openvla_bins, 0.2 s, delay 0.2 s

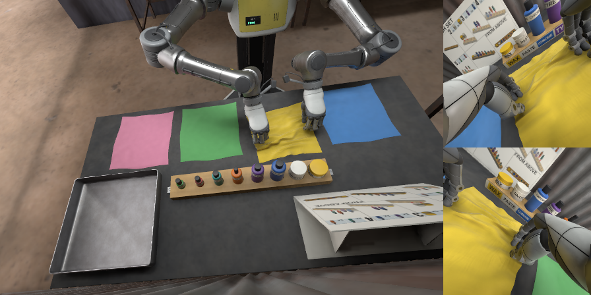R 155 -46 857, 12 48 87, 18 85 -50, 7, tips 17 39 134, 25 62 136, 7 62 135, -12 63 131. L 334 -95 859, 12 48 87, -17 -85 50, 15, tips 16 -35 134, 24 -66 135, 7 -66 135, -11 -67 132. Base. Camera 759, -12 -49 -86

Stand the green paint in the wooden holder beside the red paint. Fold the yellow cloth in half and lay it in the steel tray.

128 128 127 128 128 128 45 128 127 128 128 130 128 128 130 128 128 129 128 128 128 126 128 127 127 63 128 130 128 128 126 128 128 126 128 128 126 128 128 128 128
